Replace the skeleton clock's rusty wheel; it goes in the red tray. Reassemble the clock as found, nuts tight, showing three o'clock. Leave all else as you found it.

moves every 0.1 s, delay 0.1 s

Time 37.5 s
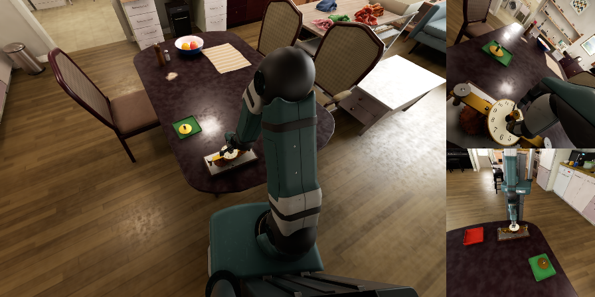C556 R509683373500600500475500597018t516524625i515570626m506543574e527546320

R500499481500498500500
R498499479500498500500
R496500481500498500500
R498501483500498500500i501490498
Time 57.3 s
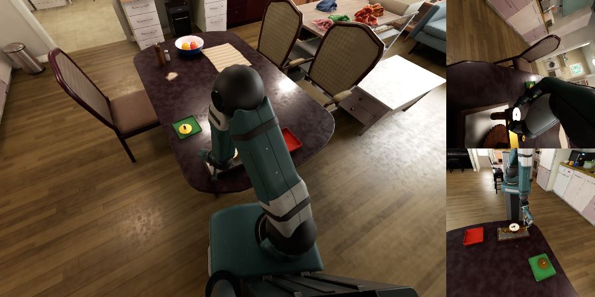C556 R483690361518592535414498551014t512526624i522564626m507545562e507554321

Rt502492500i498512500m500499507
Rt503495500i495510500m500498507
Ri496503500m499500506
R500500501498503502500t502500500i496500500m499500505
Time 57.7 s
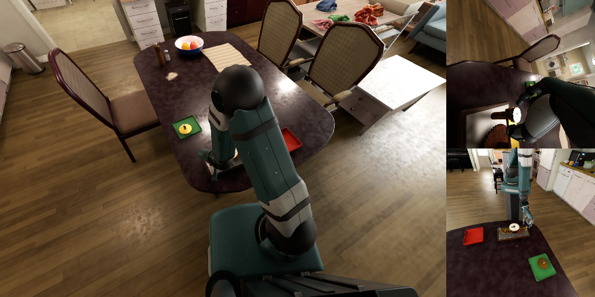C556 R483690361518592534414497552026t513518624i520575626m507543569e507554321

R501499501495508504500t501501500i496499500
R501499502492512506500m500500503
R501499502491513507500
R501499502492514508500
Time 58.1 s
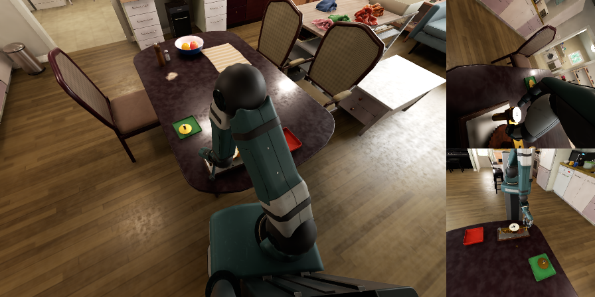C556 R483690362515596524422497562025t515519624i515575626m506543574e508553321

R501499502492514508500
R502500502492513507500
R502500502492513507500
R502499501492514507500
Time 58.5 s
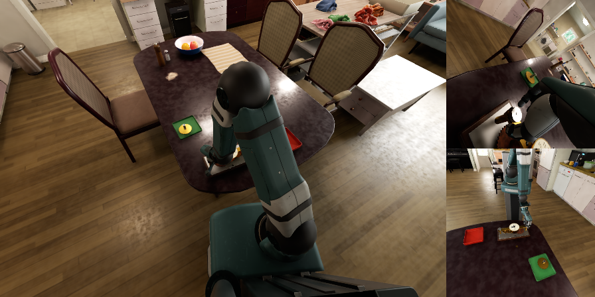C556 R483690362508599510436497577025t515519624i515575626m506543574e509552321

R502499501492514507500
R502500496494510505500
R501500486497503502500
R500500479500498501500
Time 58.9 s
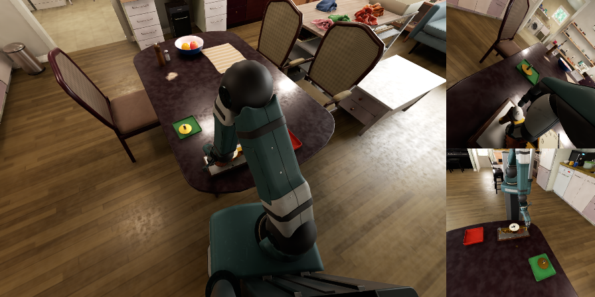C556 R484690360500600500450500587025t515519624i515575626m506543574e511552320

R500500478500496500500
R502500479i501493499
R506500483i501491499
R510500490500500500500i500492499
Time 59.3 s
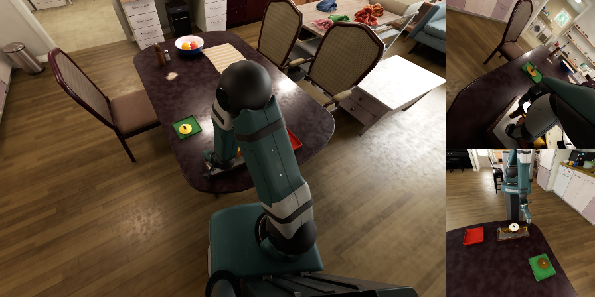C556 R484690352500600500447500585026t515519624i515576625m506543574e509550318

R512500498500502500500i500499500
R512500506500504500500i500501500
R512500513500505500500
R510500517500505500500i500501500
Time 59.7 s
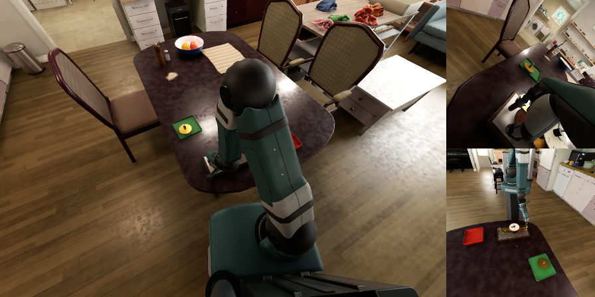C556 R489690352500600500451500587024t515519624i516572625m506543574e511550319

R506500521500504500500i499504501
R500500521i498507501
R495501518i498510501
R491501511500499500500i499510501
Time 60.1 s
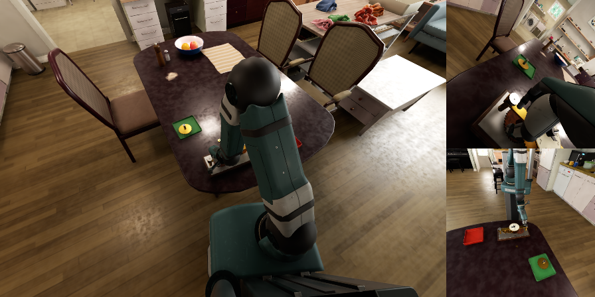C556 R490690359500600500455500589023t515519624i515571625m506543574e513551321

R489500503500497500500i500504500
R488499494500496500500i500499500
R488500487500496500500i500497500
R490500483500496500500
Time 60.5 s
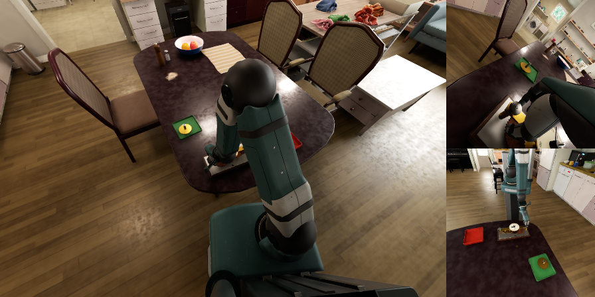C556 R486690359500600500451500587027t515519624i514578625m506543574e512551320

R495500479500496500500i501494500
R500500478500497500500i502491499
R506501481i501489499
R509500490500501500500i501490499
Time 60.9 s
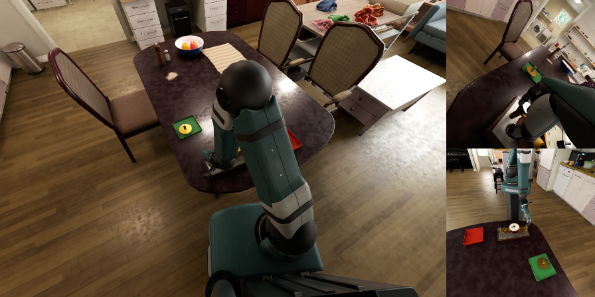C556 R484690352500600500447500585026t515519624i515576625m506543574e510550318

R511500498500503500500i500499500
R512500506500504500500i500502500
R513500513500505500500
R510500518500505500500
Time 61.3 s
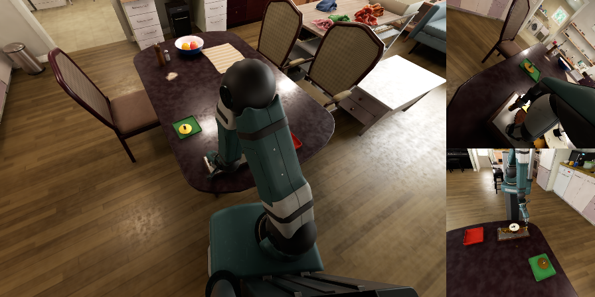C556 R489690352500600500451500587023t515519624i516572625m506543574e511550319

R506500521500504500500i499505501
R500500521i498508501
R495501518i498511502
R491501511500499500500i499510501
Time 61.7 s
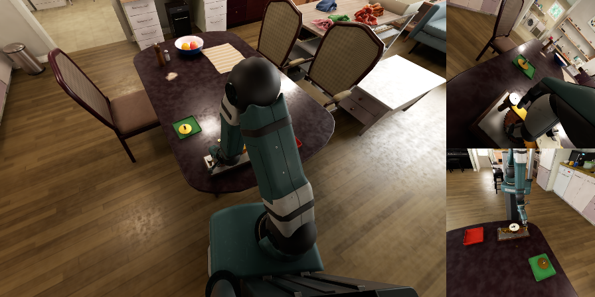C556 R490690359500600500455500589023t515519624i515572625m506543574e513551321

R489500502500497500500i500503500
R488499494500496500500i500498500
R488499487500496500500
R490500483500496500500i500497500
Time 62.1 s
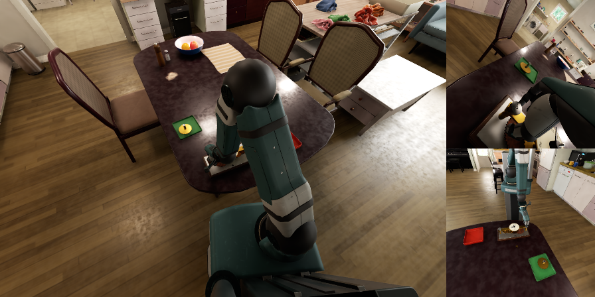C556 R486690359500600500451500587027t515519624i514578626m506543574e512551321

R495500479500496500500i501494499
R500500479500497500500i502491499
R506501482i501489499
R510500490499501500500i501491499
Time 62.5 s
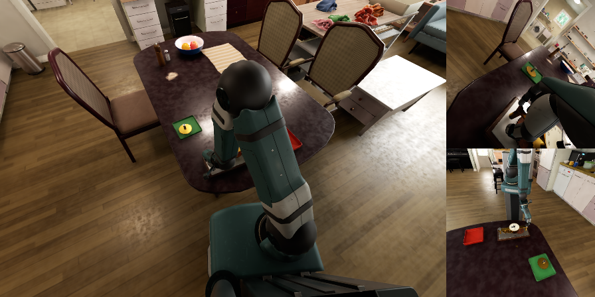C556 R484690352500600501447499585026t515519624i515576625m506543574e510550318

R511500498499503500500i500499500
R512500505500504500500i500502500
R512500512500505500500i499503501
R510500518500505500500
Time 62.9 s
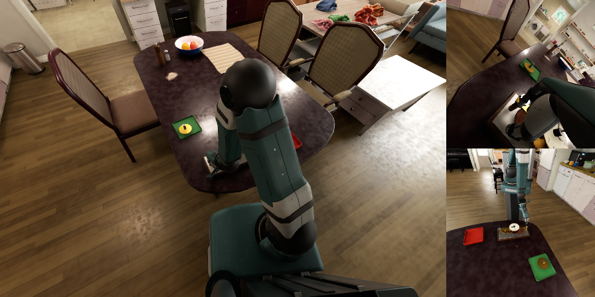C556 R489690351500600500451500587024t515519624i516572625m506543574e511550319

R506500522500504500500i499504501
R500500521i499508501
R495500518i499511501
R491500511500499500500i499510501
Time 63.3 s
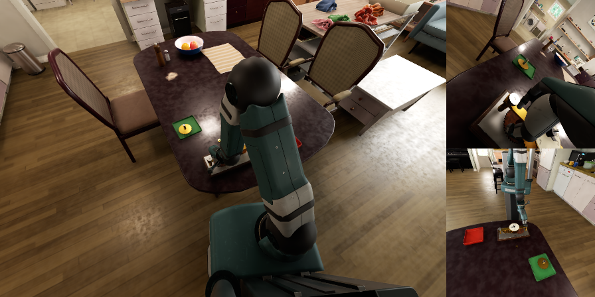C556 R490690359500600500455500589023t515519624i515572625m506543574e514550321

R489500502500497500500i499504500
R490500497i500498500
hold
hold
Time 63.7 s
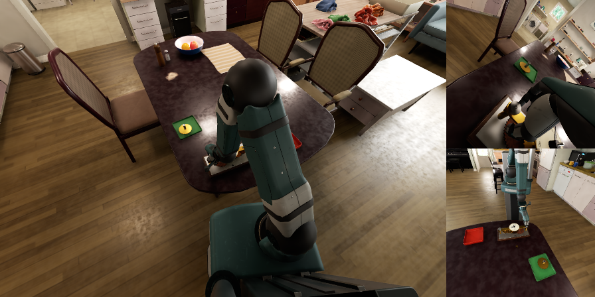C556 R486690360500600500453500588026t515519624i515577626m506543574e512551321

R500500500i500497499
hold
R497500496500498500500
R494500489500497500500i501497500
